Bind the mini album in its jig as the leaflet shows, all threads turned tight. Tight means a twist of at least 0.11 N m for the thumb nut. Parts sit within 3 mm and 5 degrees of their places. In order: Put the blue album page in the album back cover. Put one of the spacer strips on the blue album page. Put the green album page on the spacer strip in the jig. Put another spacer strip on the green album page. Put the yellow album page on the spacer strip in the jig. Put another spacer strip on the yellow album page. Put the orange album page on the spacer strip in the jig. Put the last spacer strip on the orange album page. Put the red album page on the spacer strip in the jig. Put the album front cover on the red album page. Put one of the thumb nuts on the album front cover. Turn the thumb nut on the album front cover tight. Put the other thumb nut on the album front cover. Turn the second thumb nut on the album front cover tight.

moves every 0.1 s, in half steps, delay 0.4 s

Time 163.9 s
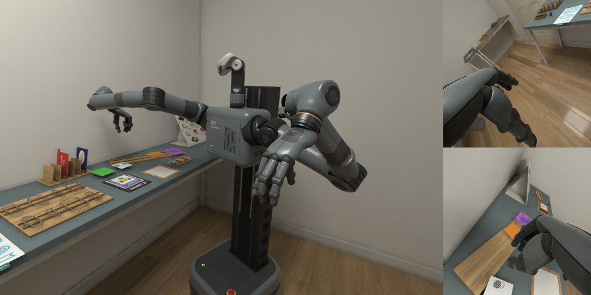C516 R357565547492600503558502582021t516528624i525566625m506566624r487540567e424516477 L533554357500600500573500568096t517513622i529394623m506393625r482393621e602567413

B515500510
hold
hold
L501498504
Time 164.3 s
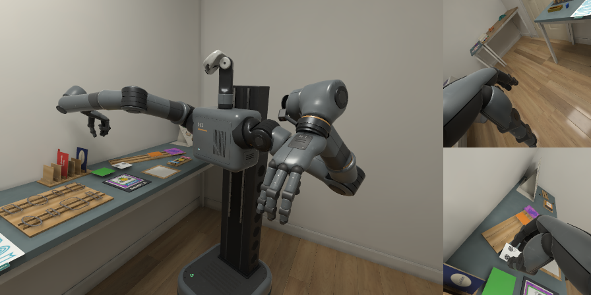C516 R343565522491600503551502586021t516528624i525566625m506566624r487540567e416516460 L533554346500600500567500574096t517513622i529394623m506393625r482393621e598567408

hold
hold
hold
hold
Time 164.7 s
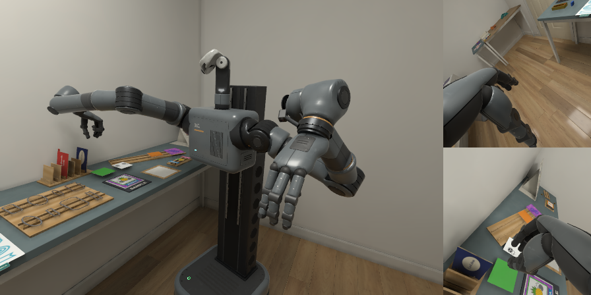C516 R341565518491600502550502586021t516528624i525566625m506566624r487540567e415516458 L534553345499600500566501575096t517513622i529394623m506393625r482393621e598567408

R500498502
hold
hold
R493498475503500505500
